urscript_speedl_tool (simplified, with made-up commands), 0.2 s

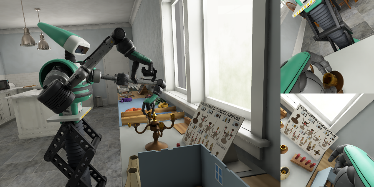R 13 75 798, -1 100 0, 98 1 21, 40, tips 15 9 117, 15 85 118, 6 43 74, -10 40 66, -22 39 59. L 35 339 1229, 0 100 0, 92 0 38, 34, tips 15 -22 124, 24 -72 125, 6 -71 125, -10 -41 60, -22 -39 54. Base. Camera 538, -1 16 99, 100 8 0

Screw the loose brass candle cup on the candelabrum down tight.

right: speedl(in_tool([0.000, 0.000, 0.000, 0.00, 0.00, 0.00]), a=5)
right: rq_move(147)
right: set_thumb([0.000, 0.000, 0.000])
right: set_index([0.000, 0.000, 0.000])
right: set_middle([0.000, 0.000, 0.000])
right: set_ring([0.000, 0.000, 0.000])
right: set_little([0.000, 0.000, 0.000])
left: speedl(in_tool([-0.002, 0.001, 0.001, 0.00, 0.00, -0.22]), a=5)
left: rq_move(160)
left: set_thumb([0.000, 0.000, 0.000])
left: set_index([0.000, 0.000, 0.000])
left: set_middle([0.000, 0.000, 0.000])
left: set_ring([0.000, 0.000, 0.000])
left: set_little([0.000, 0.000, 0.000])
set_base([0.000, 0.000, 0.00])
